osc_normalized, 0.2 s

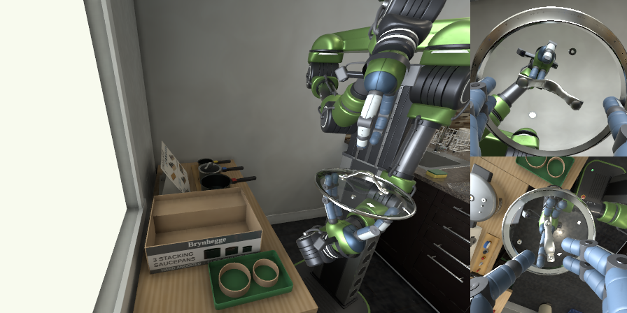R 506 286 640, 0 0 -100, -94 -34 0, 30, tips 0 -24 145, 12 23 147, -12 23 147. L 504 300 516, 0 1 100, 0 100 -1, 122, tips 0 72 147, 12 -67 149, -12 -68 149. Base. Camera 923 515 768, -44 -80 -40, -88 47 3

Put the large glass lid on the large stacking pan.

[-0.006, 0.037, -0.144, 0.000, 0.000, 0.004, 0.52, 0.000, 0.000, 0.000, 0.000, 0.000, 0.000, 0.000, 0.000, 0.000, 0.000, 0.000, 0.000, 0.000, 0.000, 0.000, -1.00, 0.000, 0.000, 0.000, 0.000, 0.000, 0.000, 0.000, 0.000, 0.000, 0.000, 0.000, 0.000]
